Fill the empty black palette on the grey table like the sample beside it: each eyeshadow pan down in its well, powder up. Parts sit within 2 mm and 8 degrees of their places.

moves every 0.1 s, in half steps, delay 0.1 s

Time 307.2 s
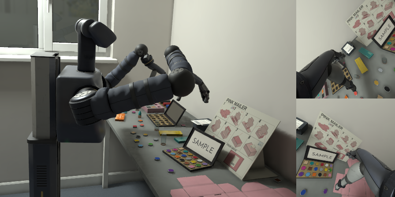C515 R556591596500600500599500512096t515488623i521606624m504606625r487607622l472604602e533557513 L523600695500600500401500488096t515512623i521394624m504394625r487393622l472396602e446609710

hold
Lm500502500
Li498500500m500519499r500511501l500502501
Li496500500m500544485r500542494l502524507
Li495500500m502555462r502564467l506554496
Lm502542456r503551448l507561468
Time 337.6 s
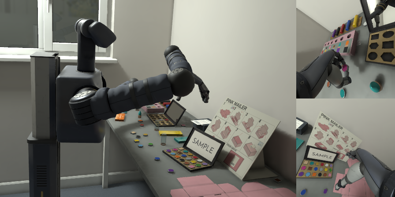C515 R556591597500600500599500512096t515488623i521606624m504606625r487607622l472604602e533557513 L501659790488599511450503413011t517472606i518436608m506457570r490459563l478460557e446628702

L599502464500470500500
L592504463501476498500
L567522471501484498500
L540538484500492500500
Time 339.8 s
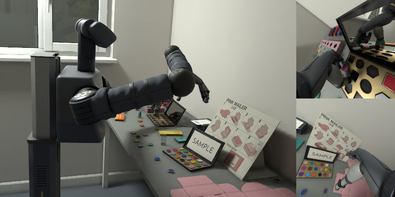C515 R556591597500600500599500512096t515488623i521606624m504606625r487607622l472604602e533557513 L527668780486599507474503403011t517473606i518436608m506457570r490459563l478460557e470627697

Lt500501500i500499500
Lt500502499i500498500
Lt500504500i500496499
Lt499505500i499496500
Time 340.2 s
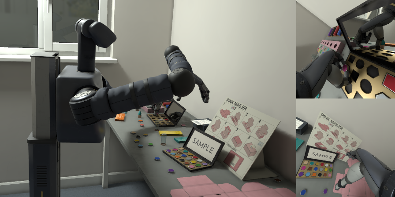C515 R556591597500600500599500512096t515488623i521606624m504606625r487607622l472604602e533557513 L527668780486599507474504403014t517474606i518434608m506457570r490459563l478460557e470627697

Lt499502500i499495500m500500501r500500501l500500501
Lm500500503r500500502l500500502
hold
L500498500m500500503
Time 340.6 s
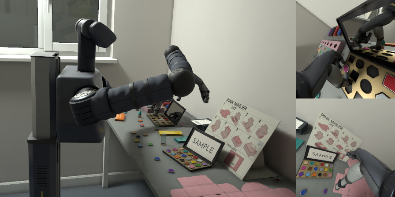C515 R556591597500600500599500512096t515488623i521606624m504606625r487607622l472604602e533557513 L527668780486599507474504403019t516477606i517429608m506457572r490459564l478461558e470627697

L500496500r500501501l501500501
L500488500
L500480497
L503468487500504500500
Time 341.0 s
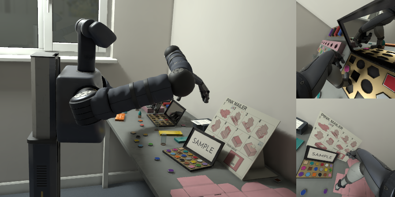C515 R556591597500600500599500512096t515488623i521606624m504606625r487607622l472604602e533557513 L527666780486599507474504403019t516477606i517429608m506457574r491460565l479461559e470627697

L509462471500510500500
L519464445498520499500
L525470422498528499500e461530493
L530470407500534497500
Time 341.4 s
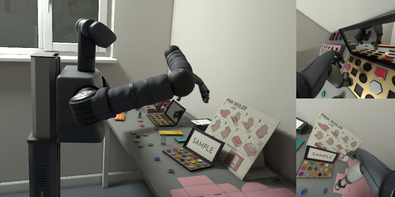C515 R556591597500600500599500512096t515488623i521606624m504606625r487607622l472604602e533557513 L530659772487599509464504407019t516477606i517429608m506457574r491460566l479461559e466629697

L532466401497538497500
L534462400497538497500
L532458401497538497500
L534458400497538497500
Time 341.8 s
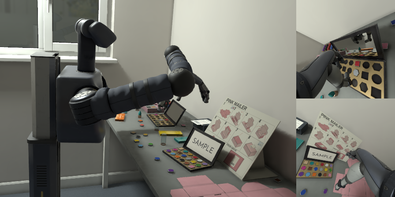C515 R556591597500600500599500512096t515488623i521606624m504606625r487607622l472604602e533557513 L536651751492599511441504420019t516477606i517429608m506457574r491460566l479461559e459635695

L535458401497538497500
L535462401496538499500
L536462399496538499500
L536460399496536499500
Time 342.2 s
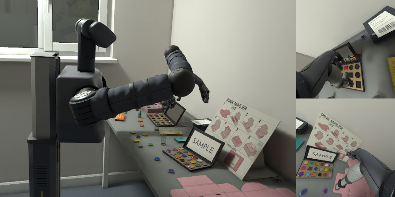C515 R556591597500600500599500512096t515488623i521606624m504606625r487607622l472604602e533557513 L543643730496599511421504439019t516477606i517429608m506457574r491460566l479461559e459637693

L537458402496534499500
L537456405496532499500
L536456409497532497500
L529476427498526499500
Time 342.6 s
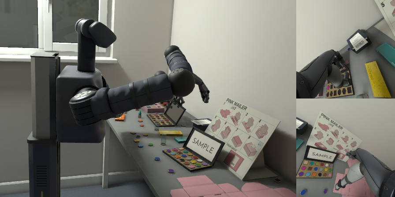C515 R556591597500600500599500512096t515488623i521606624m504606625r487607622l472604602e533557513 L551634709500600510408504460019t516477606i517429608m506457574r491460566l479461559e466636691

L520500446497518500500
L511508472
L504504493498502499500
L500500500
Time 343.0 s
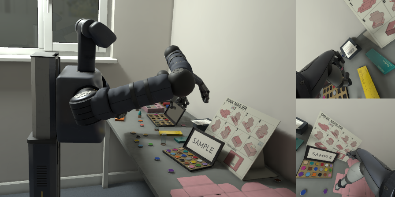C515 R556591597500600500599500512096t515488623i521606624m504606625r487607622l472604602e533557513 L555633699501600509404503471019t516477606i517429608m506457574r491460566l479461559e470636689

hold
B500500501
B502500508
B505500522
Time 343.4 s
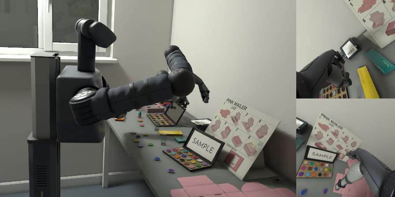C515 R556591597500600500599500512096t515488623i521606624m504606625r487607622l472604602e533557513 L555633699501600509404504471019t516477606i517429608m506457574r491460566l479461559e470637689

B509500539
R500500506 L499502504 B512501553
L498502506 B515501563
B516501569
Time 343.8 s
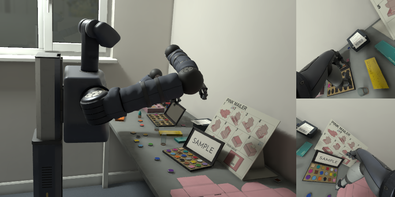C515 R556591613500600500597500524096t515488623i521606624m504606625r487607622l472604602e542557525 L542633715500600509409504459019t516477606i517429608m506457574r491460566l479461559e461637693

R499500502 B516501571
B516501570
B515501564
B513501555
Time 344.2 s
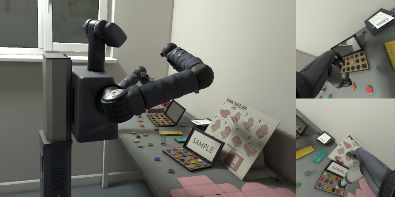C515 R552591640500600500590500544096t515488623i521606624m504606625r487607622l472604602e556557551 L516633736498600508419504441019t516477606i517429608m506457574r491460566l479461559e442637698

R500500497 B510501543
B507500528
R501498496 L501496496 B503500512
R502498494 L504498495
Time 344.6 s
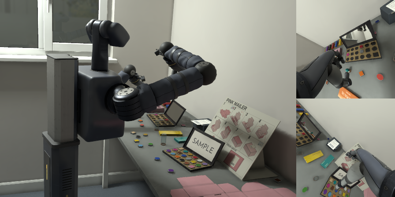C515 R547591654500600500584500554096t515488623i521606624m504606625r487607622l472604602e562557568 L501633746498600508427504432019t516477606i517429608m506457574r491460566l479461559e430637700

hold
hold
hold
hold
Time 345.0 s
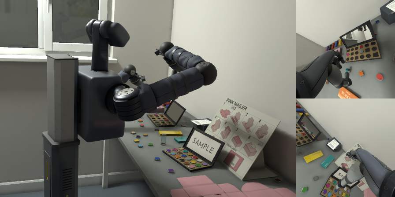C515 R547591653500600500584500554096t515488623i521606624m504606625r487607622l472604602e562557568 L502633745497600508427504432019t516477606i517429608m506457574r491460566l479461559e430637700

hold
hold
Rm500499500
Ri498500500m500488501r500494501l500499500
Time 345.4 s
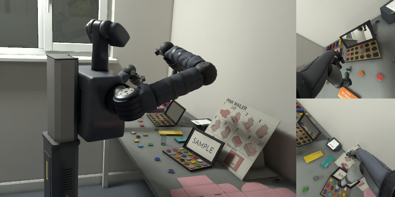C515 R547591653500600500584500554096t515488623i521606624m504606625r487607622l472604602e562557568 L502633745497600508427504432019t516477606i517429608m506457574r491460566l479461559e430637700

Ri496500500m500457488r500467498l502482507
Ri495500500m502442464r502438474l505451500
Rm502456455r502445453l507438474
Ri498500500m502480465r503469452l505456455
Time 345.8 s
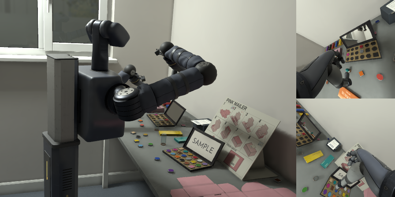C515 R547591653500600500584500554077t515488623i517605624m505554603r487556609l474569608e562557568 L502633745497600508427504432019t516477606i517429608m506457574r491460566l479461559e430637700

Rl503484459
Rm500498493r500499491l500499479
Rm500500495
Rm500500497r501500498l501500498
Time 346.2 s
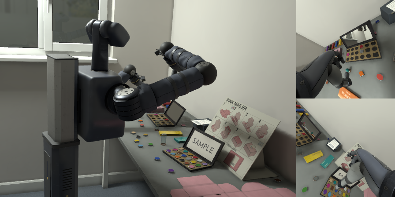C515 R547591653500600500584500554072t515488623i516605624m506544577r490540570l478539561e562557568 L502633745497600508427504432019t516477606i517429608m506457574r491460566l479461559e430637700

R496502502502500504500
R488508505504500511500r500500498
R478512510507500519500r500500498e506514500
R468514512511498528500e507514495
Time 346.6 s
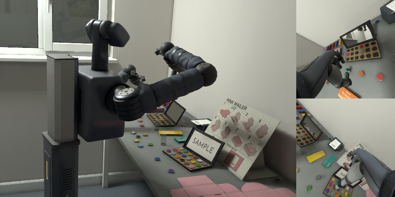C515 R545592654495600502584504554072t515488623i516605624m506544575r490540568l479539560e563558569 L501633745497600508427504432019t516477606i517429608m506457574r491460566l479461559e430637700

R457516516513500535500r500500498e510520495
R446518517515500544500e511528496
R436514519517502554500e512534495
R429504521517506563500e514542493
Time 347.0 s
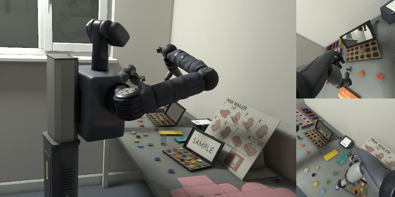C515 R534595658467594512581522555072t515488623i516605624m506544575r490540567l479539560e564563568 L501633745497600508427504432019t516477606i517429608m506457574r491460566l479461559e429637699

R425492520517508572500e515544489
R423478519517512581500e513548490
R426462518517516591500e515556486
R436442516515520600500e513560485
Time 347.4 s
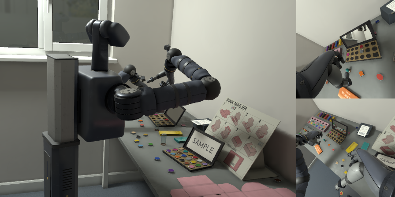C515 R516591663425560527563555555072t515488623i516605624m506544575r490540567l479539560e567572566 L502633745497600508427504432019t516477606i517429608m506457574r491460566l479461559e430637700

R453424515508522607500e513562479
R474410512503524616500e510568479
R505400510499526623500e508570475
R542396507494526629500e505572473
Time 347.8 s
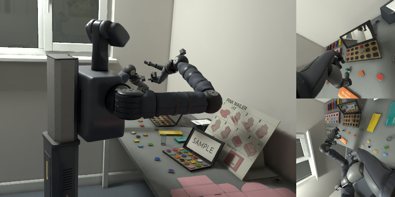C515 R507572667411488544514585552072t515488623i516605624m506544575r490540566l479539560e570584563 L501633745497600508427504432019t516477606i517429608m506457574r491460566l479461559e430637700

R578402504490526637500e501576472
R614416503487526641500e497580466
R644440495484522644500e492582467
R664468481485518646500e489580461
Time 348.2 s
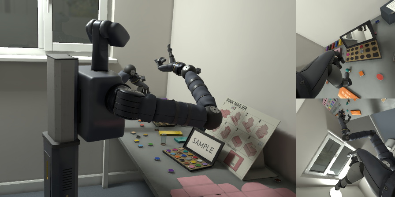C515 R528549669469426560442565550072t515488623i516605624m506544575r490540566l479539560e570599556 L501633745497600508427504432019t516477606i517429608m506457574r491460566l479461559e430637700

R668496465489512638500e485578453
R656516450493508628500
R641534437495506617500
R627552430495504610500
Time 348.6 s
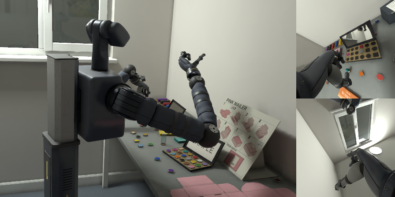C515 R565550661546441566415493553072t515488623i516606624m506544575r490540566l479539560e567615547 L502633745497600508427504432019t516477606i517429608m506457574r491460566l479461559e429637699

R616574423495504607500e470564440
R607596418492504607500e465562436
R591614415488504606500e462556431
R568624411488504603500e459546428
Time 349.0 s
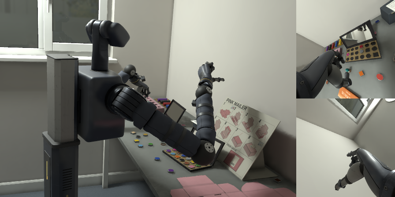C515 R591569644575495566446438557072t515488623i516605624m506544575r490540566l479539560e562627533 L502633745497600508427504432019t516477606i517429608m506457574r491460566l479461559e430637700

R542626412486502599500e458538427
R516622414484502592500e458530429
R495614417484500586500e460522434
R480608416482500582500e461514432
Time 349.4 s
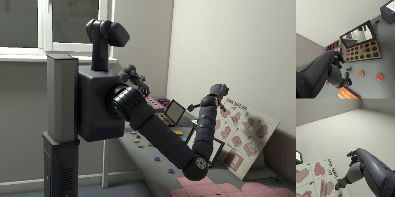C515 R597598625558551563499423564072t515488623i516606624m506544575r490540566l479539560e553635517 L502633745497600508427504432019t516477606i517429608m506457574r491460566l479461559e430637700

R472602413480504578500e462502433
R476594408477510573500e465494433
R486588403475518566500e470484434
R495578401472526557500e474476438
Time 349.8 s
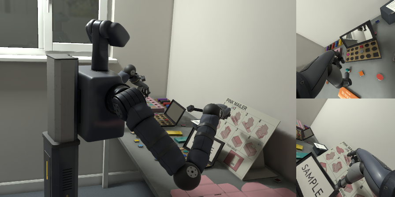C515 R591621606522583552541444572072t515488623i516606624m506544575r490540566l479539560e544637503 L501633745497600508427504432019t516477606i517429608m506457574r491460566l479461559e430637700

R505568402473530550500e479472445
R511556407475532542500
R512546415476532534500
R509534428478530526500
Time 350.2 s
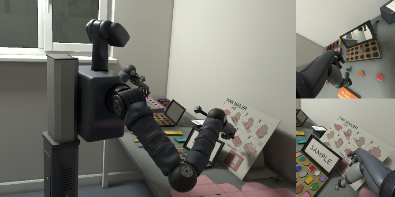C515 R590635585499594533571477567072t515488623i516606624m506544575r490540566l479539560e538632490 L502633745497600508427504432019t516477606i517429608m506457574r491460566l479461559e429637700

R506524441483524520500
R504516456488518514500
R502510470492512509500
R502506486493506505500
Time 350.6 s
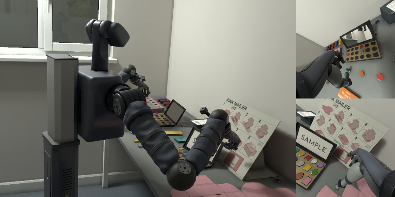C515 R591640573491597524583494556072t515488623i516606624m506544575r490540566l479539560e536627485 L502633745497600508427504432019t516477606i517429608m506457574r491460566l479461559e430637700

R501502496
hold
hold
R510490495500504500500t500505501i500495501
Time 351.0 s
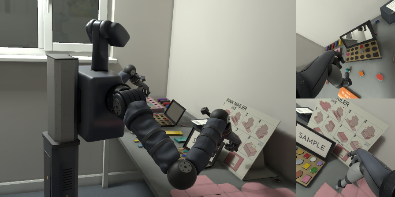C515 R591641571490597522584497554072t515488623i516606624m506544575r490540566l479539560e537626484 L502633745497600508427504432019t516477606i517429608m506457574r491460566l479461559e430637700

R520484489500508500500t500512501i500489501
R538490472501510498500t500512501i500488501
R551504456500510500500t500511499i499487494
R562514453500508500500t500510493i500487487
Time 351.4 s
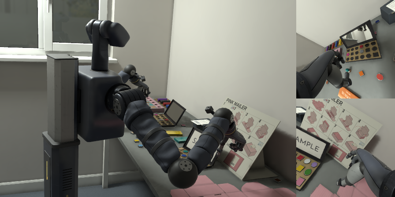C515 R597639567491597523587496549054t515499624i516593625m506544575r490540566l479539560e537624484 L502633745497600508427504432019t516477606i517429608m506457574r491460566l479461559e430637700

R568516461500506500500t500513485i501487483
R572518472500504500500t500511484i501489488
R574520482500504500500t501510489i501494495
R575524493t500505495i500497499
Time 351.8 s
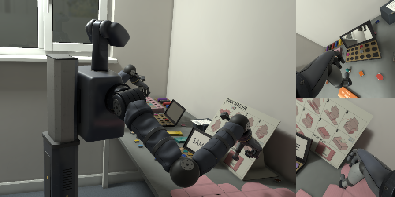C515 R611643559491597523589497546031t516514610i516576608m506544575r490540566l479539560e539624484 L502633745497600508427504432019t516477606i517429608m506457574r491460566l479461559e430637700

R575524501i500497500
R577524508t500502499i500499500
R576524513t500503499i500497499m500500499r500501499l500500499
R575522517501498498500t501502500i500499500r500501500
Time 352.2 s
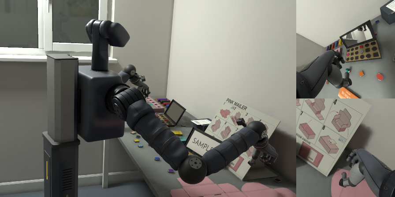C515 R628648560491597523589497545024t516519606i516573608m506544575r490540566l479539560e546625493 L502633745497600508427504432019t516477606i517429608m506457574r491460566l479461559e430637700

R574520521500496497500i500497499r500500499
R574516527500492497500t501501500i500500501r499500500
R573516529500490497500i500498500
R563530528500490500500i500501500m500500501
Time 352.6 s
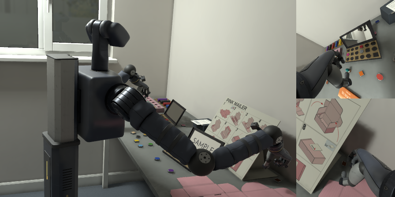C515 R644652564491597523587497550021t517521606i517571608m506544574r490540566l479539559e556625508 L502633745497600508427504432019t516477606i517429608m506457574r491460566l479461559e430637700

R549548523500492500500i500501500
R529560515r501500500
R513560506500498497500
R504546501
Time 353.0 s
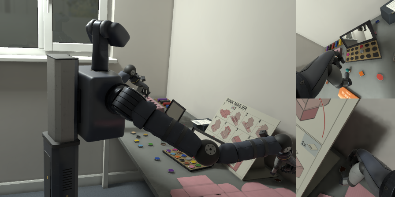C515 R653662568489597523584497554021t517522606i517572608m506544575r490540566l479539559e563622522 L502633745497600508427504432019t516477606i517429608m506457574r491460566l479461559e429637700

R500526500
R500510500
hold
R500500500
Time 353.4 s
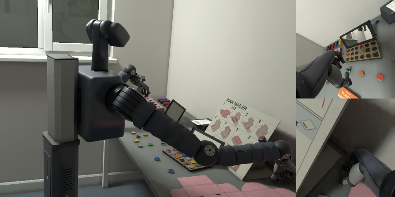C515 R653667568490597522584496554021t517522606i517572608m506544575r491540566l479539559e562624524 L502633745497600508427504432019t516477606i517429608m506457574r491460566l479461559e429637700

hold
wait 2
R500508500
R501518498
R501520498
